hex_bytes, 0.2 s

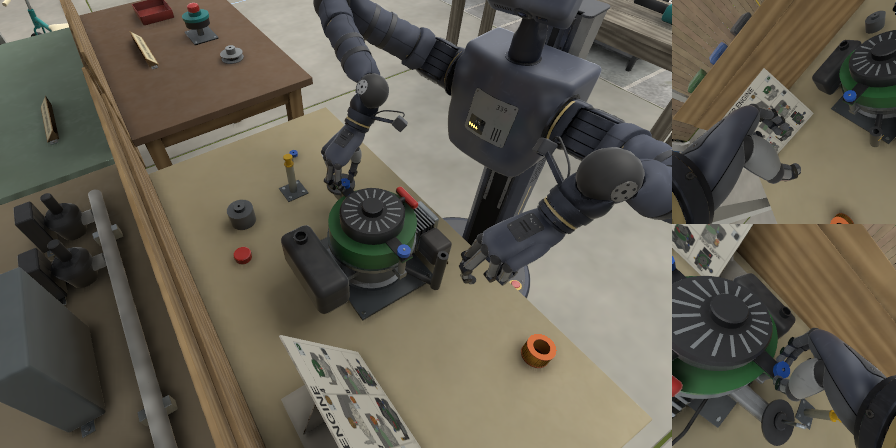R -8 682 710, 1 100 0, -74 0 -68, 20, tips 14 30 123, 23 64 124, 6 66 125, -10 44 56, -22 42 51. L 231 566 373, 0 100 0, 97 0 23, 58, tips 15 -10 125, 24 -83 126, 6 -83 125, -10 -40 66, -22 -39 60. Base. Camera 1639, -3 76 65, 100 4 0

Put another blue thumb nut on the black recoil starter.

7F98118037F0818D29F27800800800800800800800800800800800800800800800800800800800800800662800800800800800800800800800800800800800800800800800800
